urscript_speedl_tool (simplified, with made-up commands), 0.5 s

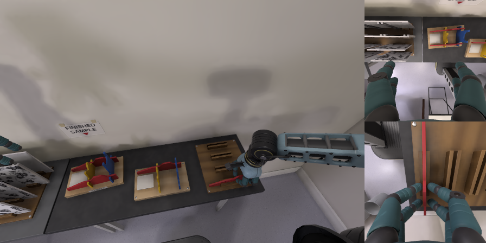R 233 584 237, 0 100 0, -17 0 99, 8, tips 19 -12 131, 19 12 131, -19 12 131, -19 -14 131. L -473 316 172, 0 100 0, 99 0 17, 112, tips 19 66 131, 19 -66 131, -19 -66 131, -19 66 131. Base. Head -10 48. Camera 632, 0 74 67, 100 0 0

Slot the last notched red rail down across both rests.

right: speedl(in_tool([0.001, 0.000, -0.004, 0.00, 0.00, 0.00]), a=5)
right: rq_move(255)
right: set_thumb([0.000, 0.007, -0.002])
right: set_index([0.000, -0.012, -0.005])
right: set_middle([0.000, -0.012, -0.005])
right: set_ring([0.000, 0.015, -0.003])
left: speedl(in_tool([0.000, 0.000, 0.000, 0.00, 0.00, 0.00]), a=5)
left: rq_move(0)
left: set_thumb([0.000, 0.000, 0.000])
left: set_index([0.000, 0.000, 0.000])
left: set_middle([0.000, 0.000, 0.000])
left: set_ring([0.000, 0.000, 0.000])
set_base([0.000, 0.000, 0.000])
set_head([0.00, 0.00])
